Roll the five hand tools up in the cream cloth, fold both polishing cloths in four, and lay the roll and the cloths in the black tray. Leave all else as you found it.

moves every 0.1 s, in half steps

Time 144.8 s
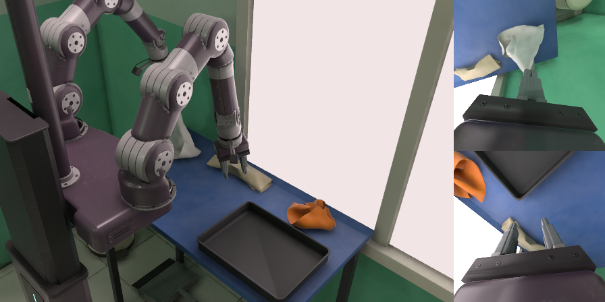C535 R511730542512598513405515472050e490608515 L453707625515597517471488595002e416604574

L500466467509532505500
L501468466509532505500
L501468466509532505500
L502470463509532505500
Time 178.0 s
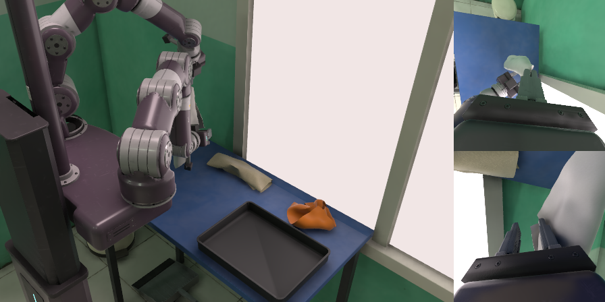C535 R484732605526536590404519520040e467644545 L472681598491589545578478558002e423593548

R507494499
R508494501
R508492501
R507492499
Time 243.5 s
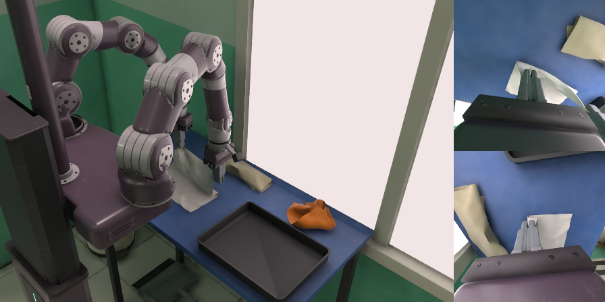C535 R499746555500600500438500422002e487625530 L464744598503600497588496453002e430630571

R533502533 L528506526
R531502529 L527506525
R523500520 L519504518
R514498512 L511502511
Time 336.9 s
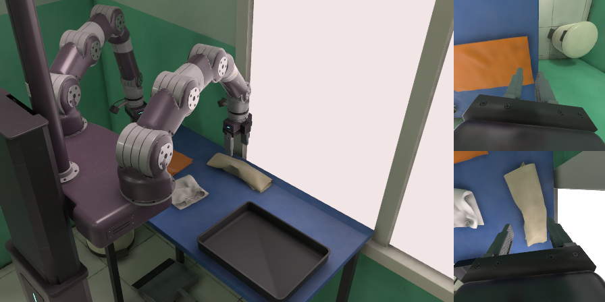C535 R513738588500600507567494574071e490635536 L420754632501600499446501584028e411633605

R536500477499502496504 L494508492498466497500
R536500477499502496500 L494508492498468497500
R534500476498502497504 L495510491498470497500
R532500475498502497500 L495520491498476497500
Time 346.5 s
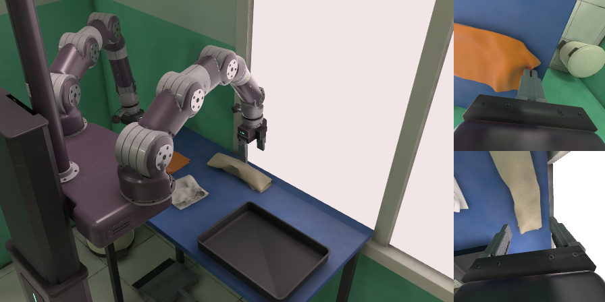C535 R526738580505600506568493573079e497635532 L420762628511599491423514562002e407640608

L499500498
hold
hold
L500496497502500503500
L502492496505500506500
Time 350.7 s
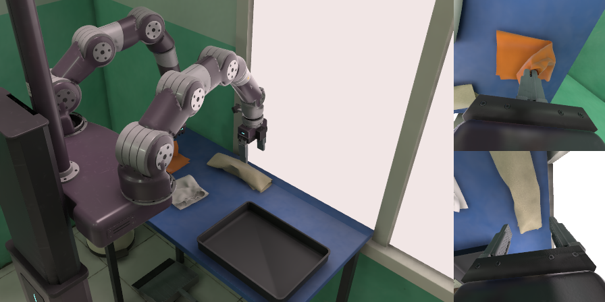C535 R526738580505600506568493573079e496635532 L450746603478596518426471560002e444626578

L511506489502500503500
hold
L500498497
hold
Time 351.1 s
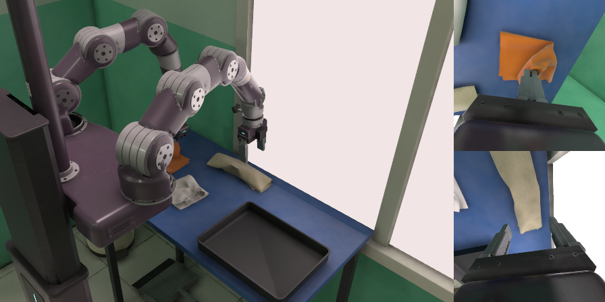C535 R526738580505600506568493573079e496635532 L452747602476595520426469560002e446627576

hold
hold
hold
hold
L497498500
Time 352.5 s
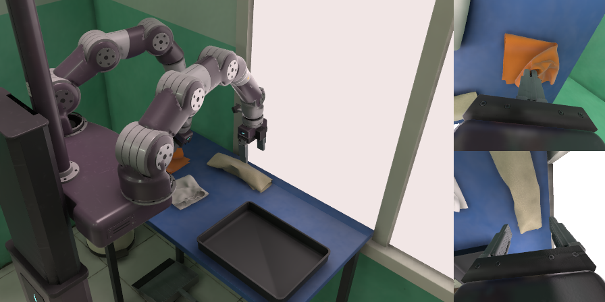C535 R526738580505600506568493573079e496635532 L454751600469592524428461558002e450632573

L510520487509500508500
L510520487507500509500
L511522489506500508500
L510524490505500506500
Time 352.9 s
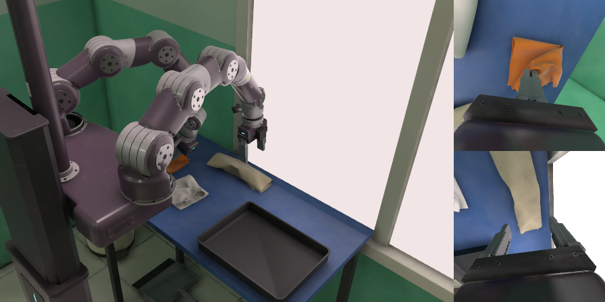C535 R526738580505600506568493573079e496635532 L457756597463588529431453555002e455640569

L508522491505500506500
L507520492507500505500
L505516493505502503500
L501510494
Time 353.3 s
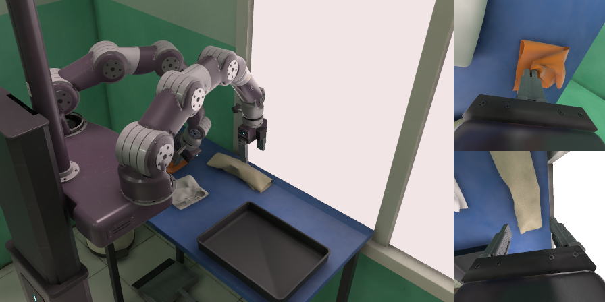C535 R526738580505600506568493573079e496635532 L458761596460586533433448554002e458646566

hold
L499500498500500500500
hold
hold
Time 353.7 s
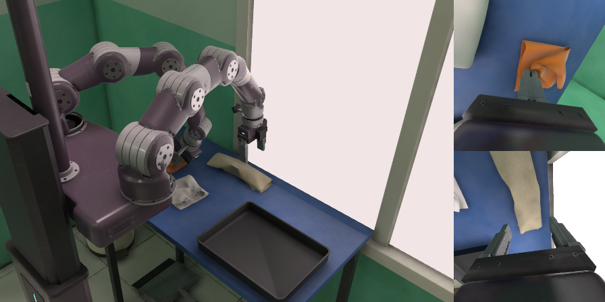C535 R526738580505600506568493573079e496635532 L459761596460586533434448554002e459647566

L497496500500500500506
L496494501500500500516
L496490501
L497486500
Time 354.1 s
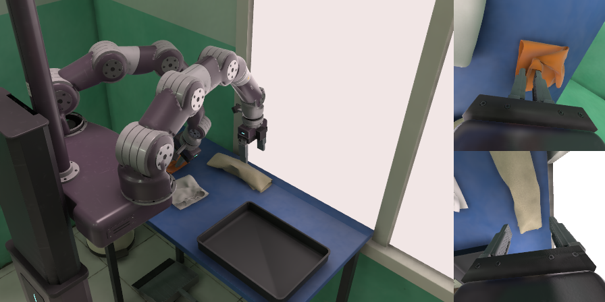C535 R526738580505600506568493573079e496635532 L458760596460586533434448554018e458646566

L502486496
L508486491500500500503
L510484490
L510484490
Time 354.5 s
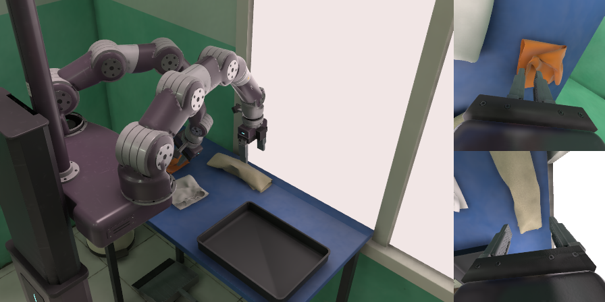C535 R526738580505600506568493573079e496635532 L460757595460586533434449554021e458644565

L510486490
L508486491499500498500
L505484491496500495500
L507482492496500495503
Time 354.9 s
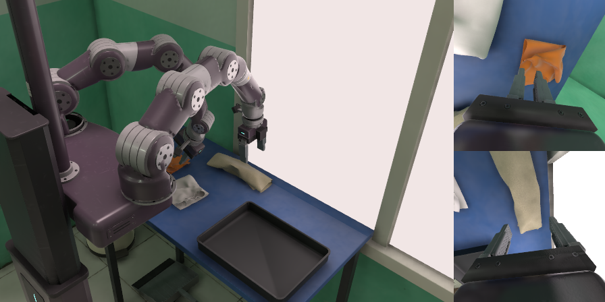C535 R526738580505600506568493573079e496635532 L462754593462587531433451555022e459641563

L507482492496498495500
L507482492495498494500
L507482492495500494500
L507482492496500495500
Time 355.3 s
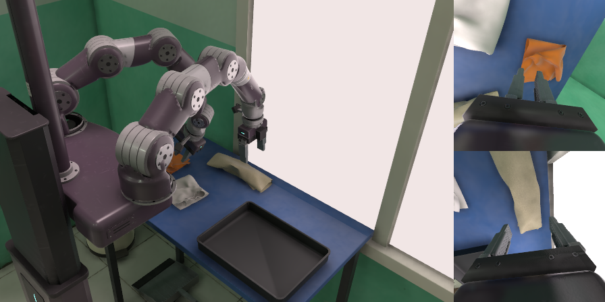C535 R526738580505600506568493573079e496635532 L464750591465589528430455556024e457636563

L505482493496500495500
L506482495496500495500
L503488495498500497500
L502492496498500497500
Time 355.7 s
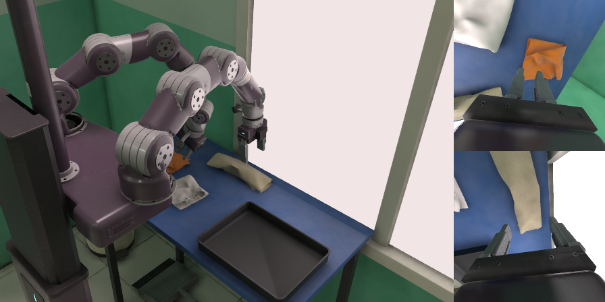C535 R526738580505600506568493573079e496635532 L465747590468591526429459557024e456632563

hold
hold
hold
L495498507500496497500
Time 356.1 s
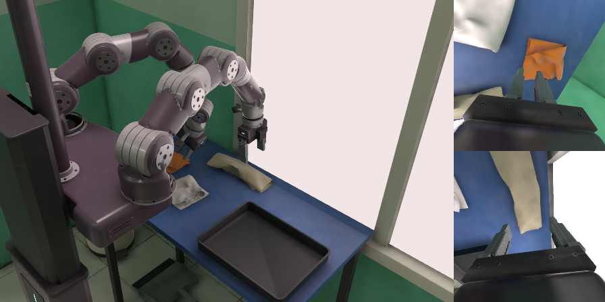C535 R526738580505600506568493573079e496635532 L465747590469591526429460557024e456632563

L490498516498490494500
L481500530496484488500
L475502543495478481500
L473502549494474479500
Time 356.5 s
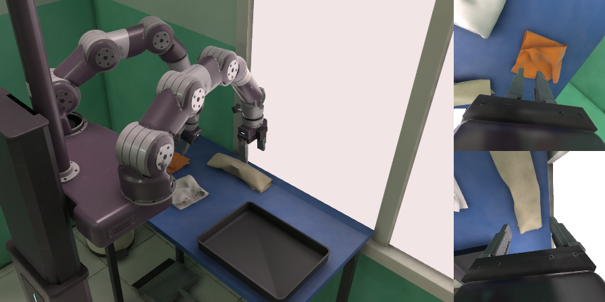C535 R526738580505600506568493573079e496635532 L461748598475595519418469548024e452630570

L473500554494472479497
L473500554496472478500
L473502554496472478500
L475506553495470484500
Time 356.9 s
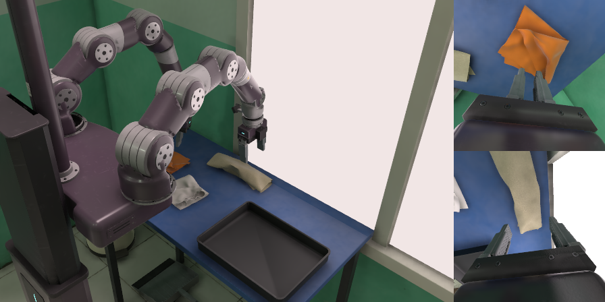C535 R526738580505600506568493573079e496635532 L456749610488599510406485529021e442629582

L477510551496468488500
L477514548495468491500
L479516547494466492500
L483516546495466494500
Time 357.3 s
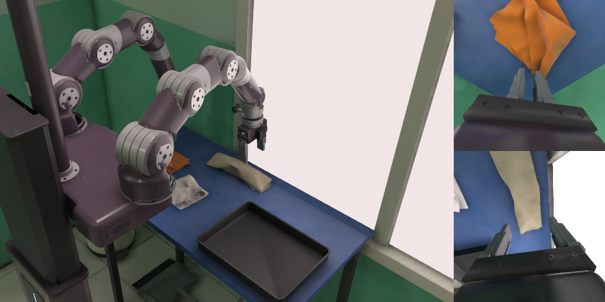C535 R526738580505600506568493573079e496635532 L451752621492600503400492505021e435633592

L483516544495470494500
L487510533498478494500
L492506519499486496500
hold
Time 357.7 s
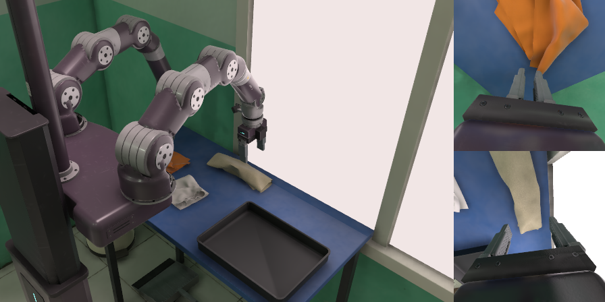C535 R526738580505600506568493573079e496635532 L449755628496600499401496490021e431638597

hold
L499496498
hold
L499498498
L500502497
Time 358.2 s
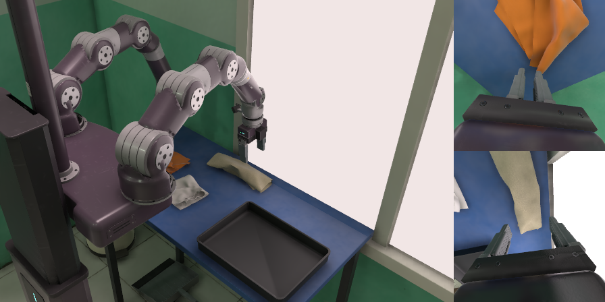C535 R526738580505600506568493573079e496635532 L449755628496600499401496490021e431638597

L502504496
L502510496
L502514493
L502518493
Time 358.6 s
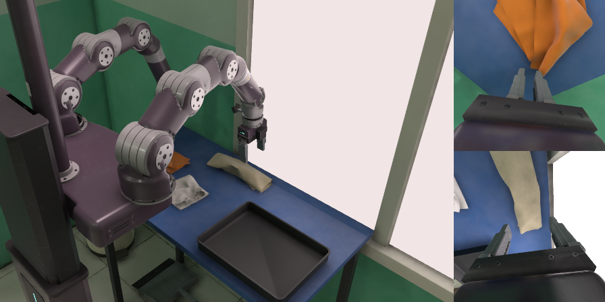C535 R526738580505600506568493573079e496635532 L450757627496600499401496490021e431640597

L502518493
L501518494
L498518494
L492514493
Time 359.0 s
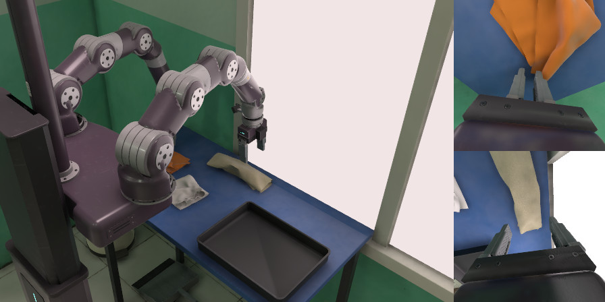C535 R526738580505600506568493573079e496635532 L450762626496600499401496490021e432644597

L486510495
L488506497
L492502496
L495500497
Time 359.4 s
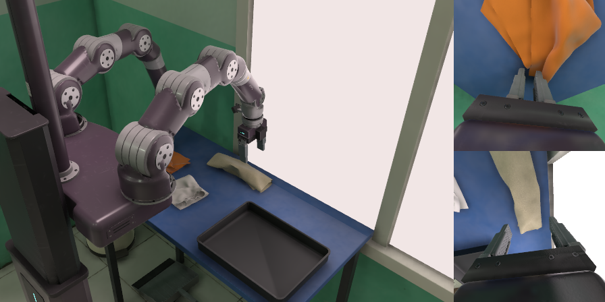C535 R526738580505600506568493573079e496635532 L448764626496600499401496491021e431645598

hold
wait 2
L500500497
L499502498
L499504498
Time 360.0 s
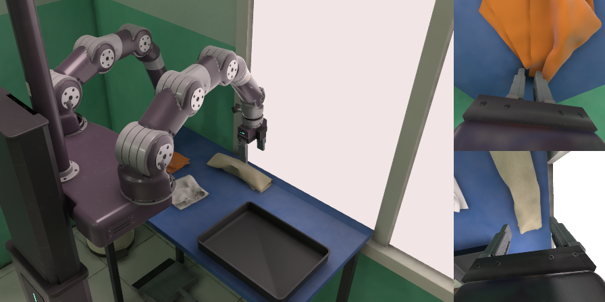C535 R526738580505600506568493573079e496635532 L447764626496600499401496490021e431645598

L499504498
hold
hold
hold
L499504498500500500497
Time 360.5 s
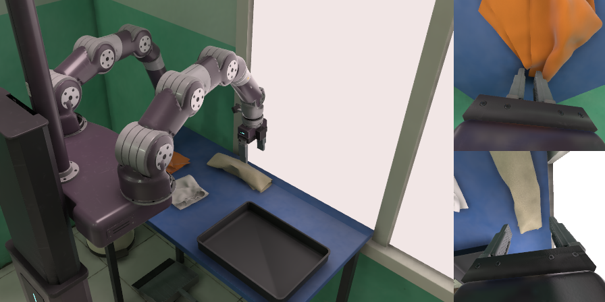C535 R526738580505600506568493573079e496635532 L447764626495600499401495490021e431646598

hold
L496504498502500499495
L496502498
L495502497500500500494
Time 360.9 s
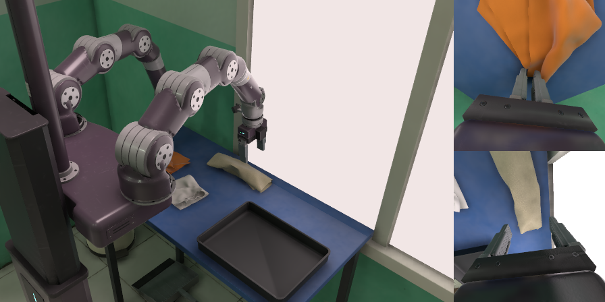C535 R526738580505600506568493573079e496635532 L447764626495600500401495490015e431646598

L493502498
L493504498500500500497
hold
L493504495
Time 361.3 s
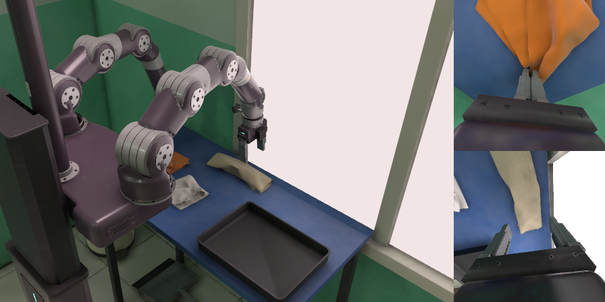C535 R526738580505600506568493573079e496635532 L446764626495600500401495490006e430645598

L492504496
hold
L493504495
L492504496
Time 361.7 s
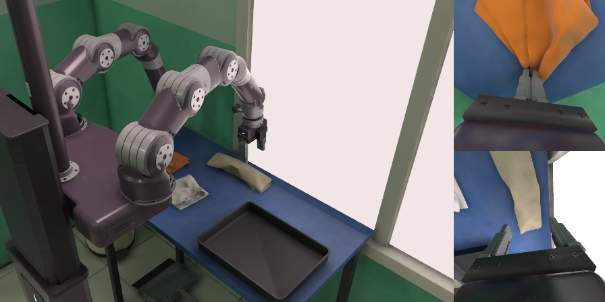C535 R526738580505600506568493573079e496635532 L445764626495600500401495490005e430645599

hold
hold
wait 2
L498502497
hold
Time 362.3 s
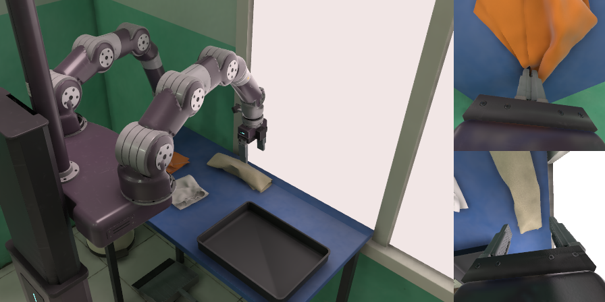C535 R526738580505600506568493573079e496635532 L445764626495600499401495490004e430645599

hold
hold
L499504496500500500495
L500502497
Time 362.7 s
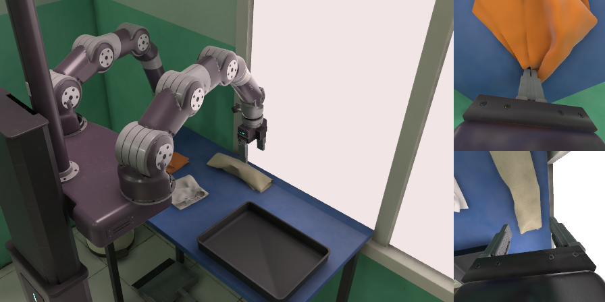C535 R526738580505600506568493573079e496635532 L445764626495600499401495490002e430645599

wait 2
L503498498502500499500
L505492496502502496500
L510480497501504494500
L515470496501508494500
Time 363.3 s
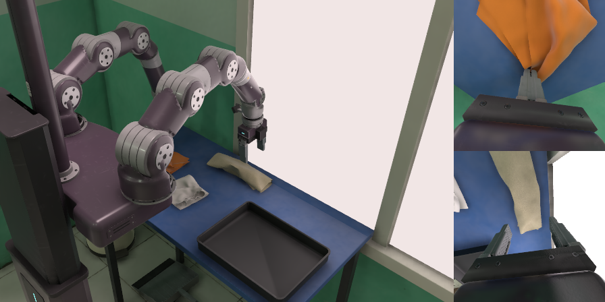C535 R526738580505600506568493573079e496635532 L446762626497600500400497492002e430643598

L518470494502512499500
L521472491500516503500
L525476490499520506500
L528478491501522507500
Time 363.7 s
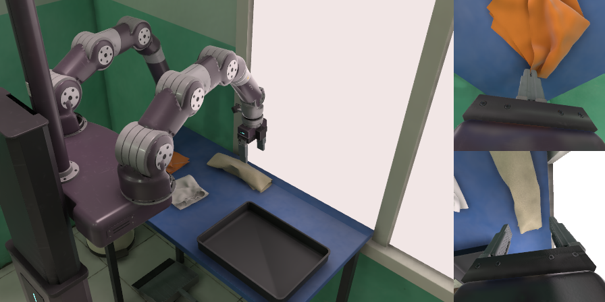C535 R526738580505600506568493573079e496635532 L451757625496600501400496503002e432638596

L527480489500522510500
L526482487500520510500
L526486485503522510500
L526490482503524510500
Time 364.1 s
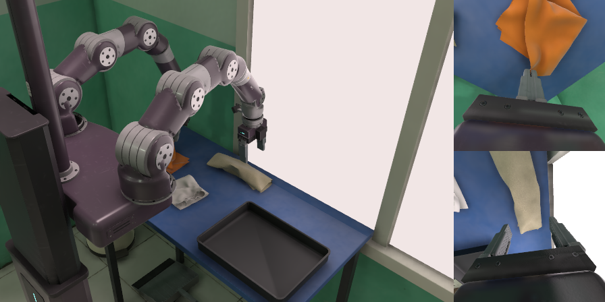C535 R526738580505600506568493573079e496635532 L456753622489599503403489520002e438637591

L525496480504524512500
L524500479504524512500
L522500480503524510500
L520498480503522510500
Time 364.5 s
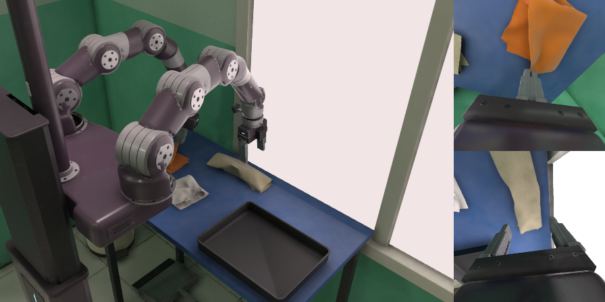C535 R526738580505600506568493573079e496635532 L462753618482598508409480536002e444639586

L515498483503516508500
L509500488502510506500
L503500495
L500498497500502500500
